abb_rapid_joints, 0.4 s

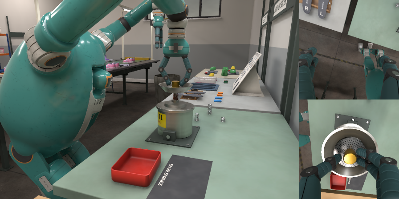R joints 139 56 -98 107 118 -78 75, 446 -74 201, 0 0 -100, 100 -4 0, 30, tips 0 -24 145, 12 23 146, -12 23 147. L joints 158 106 -102 115 -60 110 -47, 354 361 321, 0 0 -100, 0 -100 0, 126, tips 0 75 145, 12 -74 147, -12 -74 147. Torso joints 414. Base. Camera 441 -880 333, -10 97 -24, 99 11 -1
T_ROB_R: MoveAbsJ [139.0,56.3,-98.3,106.6,117.7,-77.9,75.0], vmax, fine, tool0;
T_ROB_R: g_MoveTo 29.9;
T_ROB_R: Set_thumb [0.0,-24.2,145.3];
T_ROB_R: Set_index [11.5,22.8,146.2];
T_ROB_R: Set_middle [-11.5,22.8,147.0];
T_ROB_L: MoveAbsJ [158.1,106.2,-102.3,115.3,-59.7,109.8,-47.0], vmax, fine, tool0;
T_ROB_L: g_MoveTo 126.1;
T_ROB_L: Set_thumb [0.0,75.1,145.4];
T_ROB_L: Set_index [11.5,-74.1,146.5];
T_ROB_L: Set_middle [-11.5,-74.1,146.5];
Set_torso [413.5];
Set_base [0.0,0.0,0.0];

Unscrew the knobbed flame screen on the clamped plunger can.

T_ROB_R: MoveAbsJ [144.2,55.1,-105.0,106.0,121.4,-74.0,120.8], vmax, fine, tool0;
T_ROB_R: Set_thumb [0.0,-23.5,145.6];
T_ROB_R: Set_index [11.5,22.3,147.0];
T_ROB_R: Set_middle [-11.5,22.7,147.0];
T_ROB_L: MoveAbsJ [158.3,106.2,-102.2,115.2,-59.6,109.9,-47.0], vmax, fine, tool0;
